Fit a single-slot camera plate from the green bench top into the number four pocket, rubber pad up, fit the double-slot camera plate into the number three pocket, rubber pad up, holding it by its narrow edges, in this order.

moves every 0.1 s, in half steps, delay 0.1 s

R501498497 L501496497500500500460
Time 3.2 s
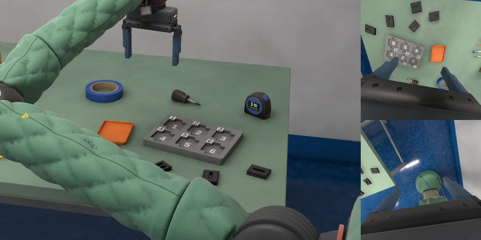C528 R626626518500600500595500469110e741591470 L486639581500600500405500532110e421625481

L500500493500506500460
L495508486500514500460e497522502
L488524472500524500460e490552500
L479540459500532500474e482574488
L472552449500538500500e477582472
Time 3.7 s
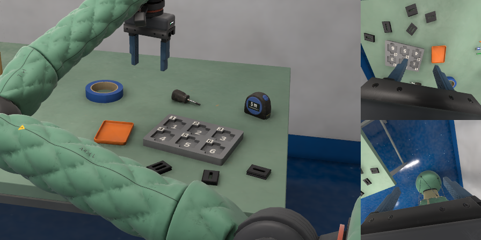C528 R626626518500600500595500469110e741591470 L484643577500600500410500544058e420631480

L470558445500540500500
L471558443500540500500
L472558441500540500500
L472560444500538500500
L471562447498538501500
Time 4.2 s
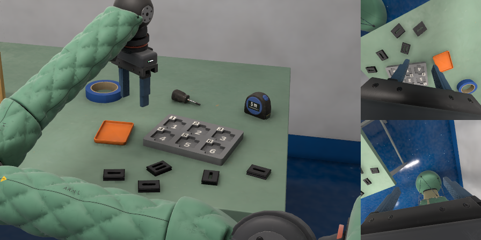C528 R626626518500600500595500469110e741591470 L476659563500600500432500573058e413654468

L471562447498538501500
L474564447500538500500
L476568451500538500500
L477570455500540500500
L483564464500538500500
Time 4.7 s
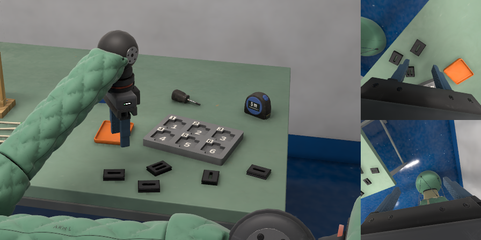C528 R626626518500600500595500469110e741591471 L469678550500600500462500593058e411673453

L488558472500538500500e494510456
L493544483500534500500e491484465
L497528492500526500500e492470481
L501512497500516500500e493478490
L501502497500508500500
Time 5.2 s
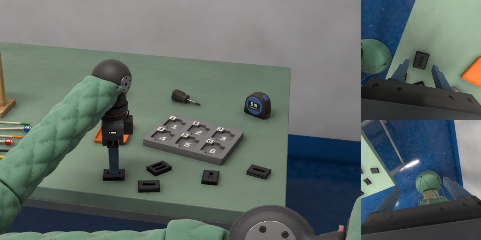C528 R626626518500600500595500469110e741591470 L466691545500600500491500600058e409677441

hold
hold
R502496496
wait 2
L502494496
L502492496
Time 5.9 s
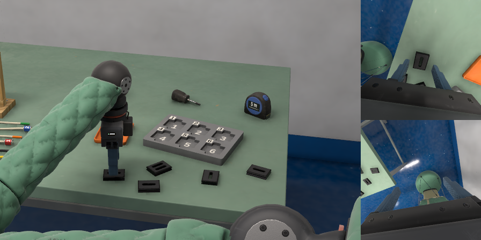C528 R626626518500600500595500469110e741591470 L466691545500600500493500600058e409676440

hold
hold
hold
L502506499
L502514499e497482499
L501520497e494476492
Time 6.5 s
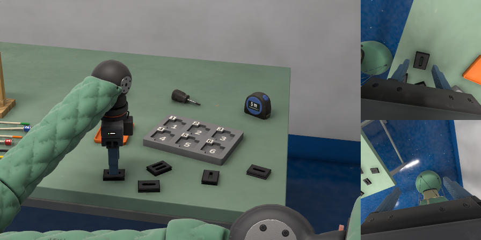C528 R626626518500600500595500469110e741591470 L466691545500600500493500600058e409675440

L501522497e494474492
L499518498e496478493
L499510498e497480499
L502504499
hold
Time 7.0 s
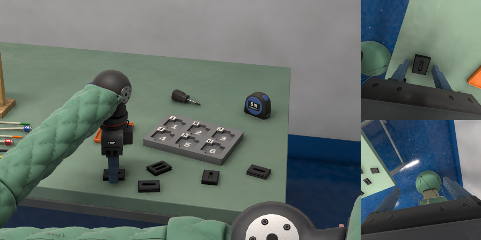C528 R626626518500600500595500469110e741591470 L466697545500600500493500600058e407670437

hold
L501494497500500500460
L501496497500500500460
L501496497501500502460
L501496497501500502463
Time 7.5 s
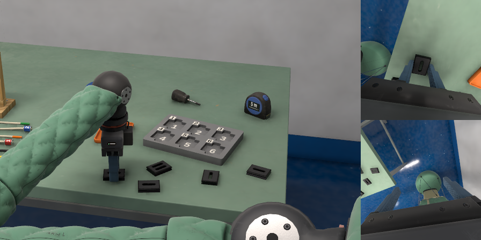C528 R626626518500600500595500469110e741591470 L466697545500600500493500600037e407670437

hold
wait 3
L502484499
L505468504
L517450522500508500500
L531438542500516500500
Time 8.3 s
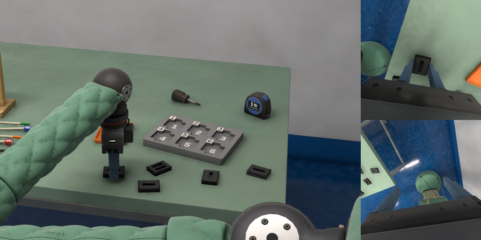C528 R626626518500600500595500469110e741591470 L466694545500600500493500600037e407669438

L543440560500520500500
L551452572500522500500
L557464580500524500500
L559472583502526499500
L559482583502524499500
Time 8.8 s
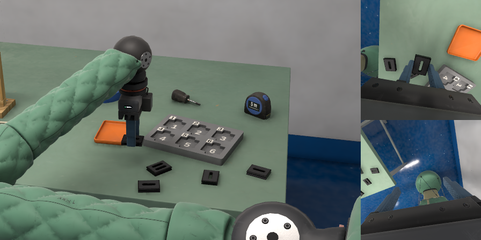C528 R626626518500600500595500469110e741591471 L477681563500600499512501599037e411656460

L557490580503524501500
L551498572503524501500
L542506558500524500500e534464564
L527510537500520500500
L515508519503516501500
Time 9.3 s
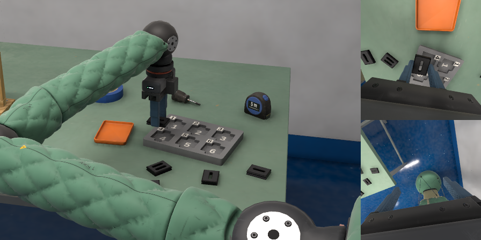C528 R626626518500600500595500469110e741591470 L491681583500600499534501594037e419645482

L505506504
L502500499
hold
hold
L502506499
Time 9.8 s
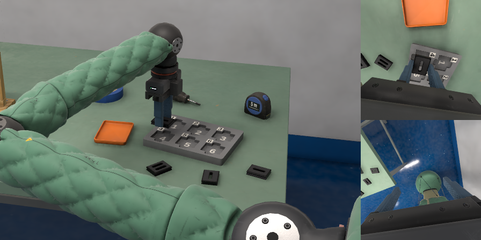C528 R626626518500600500595500469110e741591470 L493683586500600500540500591037e420644484

L501516497
R501498497 L499526498
L499528498
L501526497500502500500
L502520496
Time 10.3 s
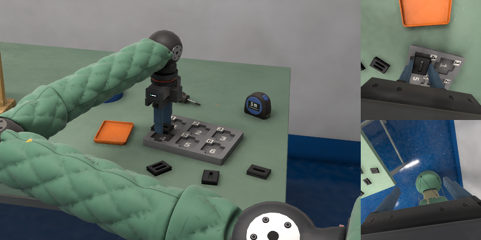C528 R626626518500600500595500469110e741591470 L493688586500600500540500592037e420645484

L502514496
L501510497
L502508499
L502508499
L501506497
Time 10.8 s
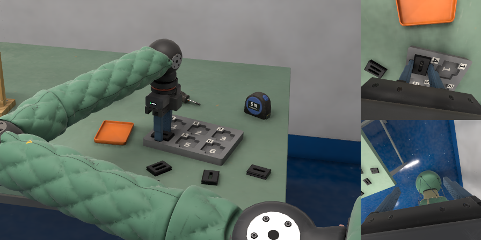C528 R626626518500600500595500469110e741591470 L493693586500600500541500591037e420645483

L501504497
hold
hold
hold
L501500497500500500510
L501498497500500500503
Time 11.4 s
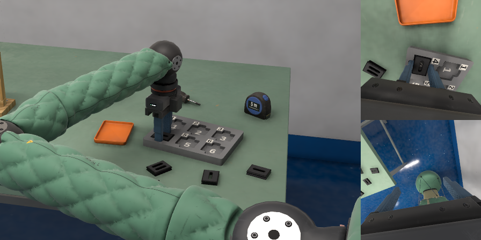C528 R626626518500600500595500469110e741591470 L493694586500600500541500591037e420646483

L501496497
hold
hold
hold
hold
hold
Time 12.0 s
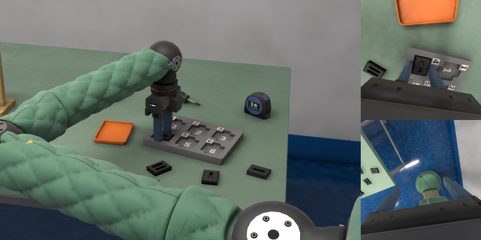C528 R626626518500600500595500469110e741591470 L493694586500600500541500591040e420646483

L501486497
L501474494502498499500
L502466484502488499500
L500464476500478500518
L499468467500470500500
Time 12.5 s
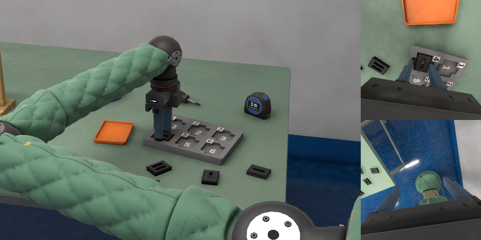C528 R626626518500600500595500469110e741591470 L493689584500600500536500593040e419646482

L500474461500466500500
L500478457498464501500
L500482454498466501500
L499488452500464500500
L499490452500464500500
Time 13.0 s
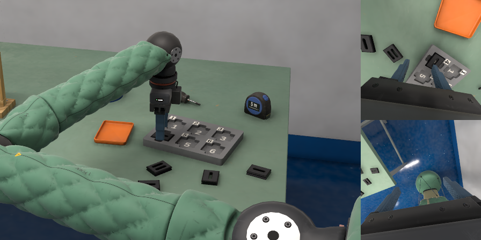C528 R626626518500600500595500469110e741591470 L493684574500600500506500600058e417648476

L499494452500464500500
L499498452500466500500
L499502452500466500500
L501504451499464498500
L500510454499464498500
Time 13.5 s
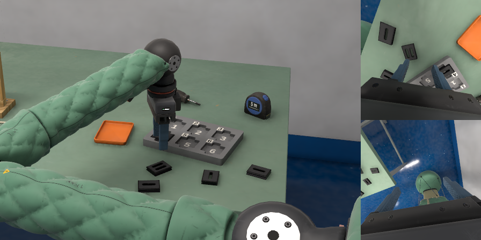C528 R626626518500600500595500469110e741591470 L492684562500600501473499596058e413652467

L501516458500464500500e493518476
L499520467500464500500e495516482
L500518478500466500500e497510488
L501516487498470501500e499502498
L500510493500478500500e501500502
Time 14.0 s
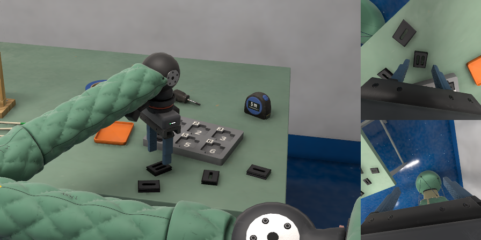C528 R626626518500600500595500469110e741591470 L492689554500600500443500582058e411657460

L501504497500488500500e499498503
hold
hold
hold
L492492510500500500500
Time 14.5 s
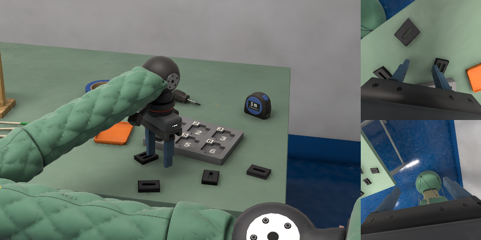C528 R626626518500600500595500469110e741591470 L492691553500600500437500577058e411657459

L484486526
L468484546500498500500
L460488559500496500500
L469500543
L484510523
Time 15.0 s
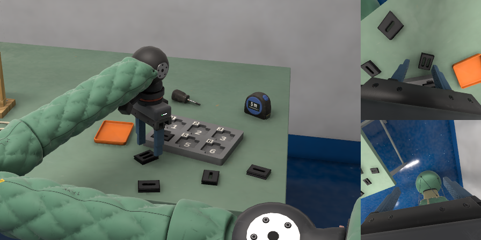C528 R626626518500600500595500469110e741591470 L485689564500600500435501576058e412655463

L496508505
hold
L501496497
hold
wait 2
L503504498
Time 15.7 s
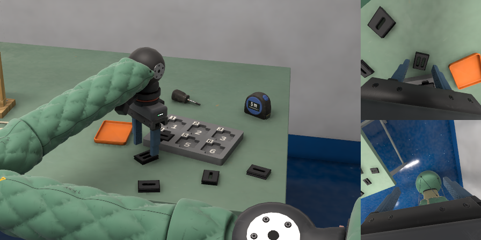C528 R626626518500600500595500469110e741591470 L483691566500600500435500576058e412655464

L503512498
L501518497
L501522497
L501518497
L502508499
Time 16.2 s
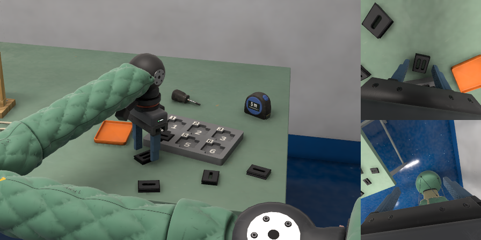C528 R626626518500600500595500469110e741591470 L483695566500600500435500576058e412655463

L502502499
hold
hold
L501496497500498500460
L501496497500498500460
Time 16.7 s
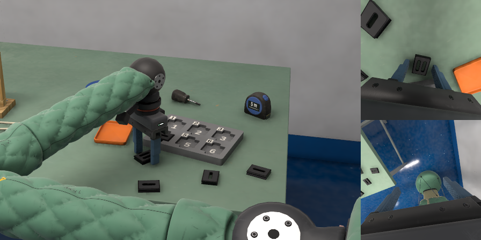C528 R626626518500600500595500469110e741591470 L484697566500600500435500576058e412655463

L501496497500500500460
L501496497500500500490
L501496497500500500490
L501496497501500502490
hold
hold
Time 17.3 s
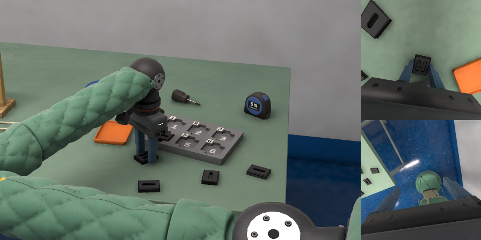C528 R626626518500600500595500469110e741591470 L483697566500600500435500576037e412655463

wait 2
L503486498
L507474500500502500500
L518458505500512500500
L529450511500522500500
L543450517500530500500
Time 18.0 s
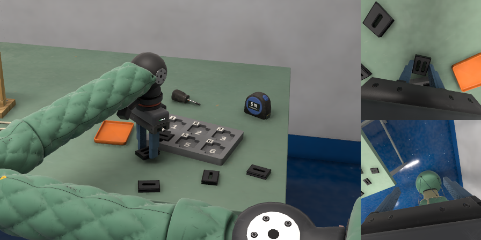C528 R626626518500600500595500469110e741591470 L485693566500600500437500578037e412654465

L551458521500534500500
L557464524500536500500
L560470525500536500500e529466557
L563474525502538499500e532462561
L566478526502538499500e533458560
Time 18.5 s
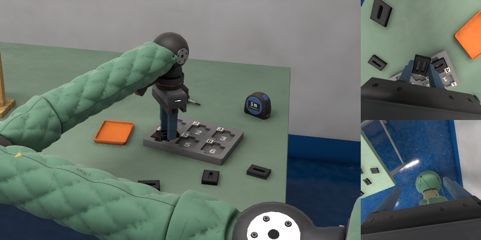C528 R626626518500600500595500469110e741591470 L498683573500600500464500593037e417647478

L565486524500536500500e533466560
L564486527500536500500e536470560
L565490528500536500500e539470561
L564492527502536499500e543470560
L566496526500536500500
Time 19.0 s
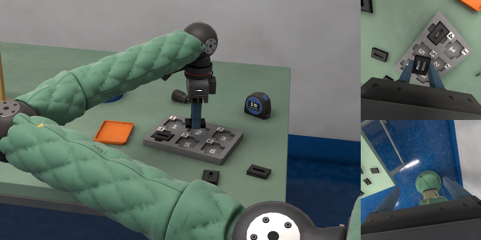C528 R626626518500600500595500469110e741591470 L515680581500600500498500600037e426638493

L565500524500536500500
L555504521502536499500
L546506517502536499500
L529508511502530499500
L515508504500522500500
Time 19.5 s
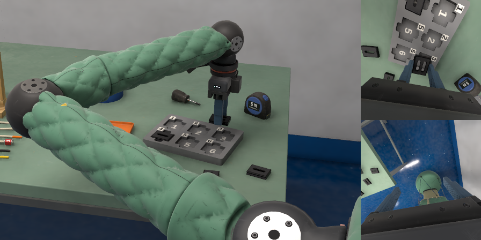C528 R626626518500600500595500469110e741591470 L530681587500600500531500595037e435633505

L504502499500512500500
hold
hold
hold
L502508499
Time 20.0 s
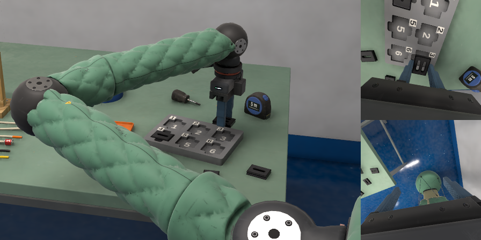C528 R626626518500600500595500469110e741591470 L532682588500600500541500591037e436633506

L501518497
L501526497e504504507
L502528496e504502507
L502524496e510502510
L501520497
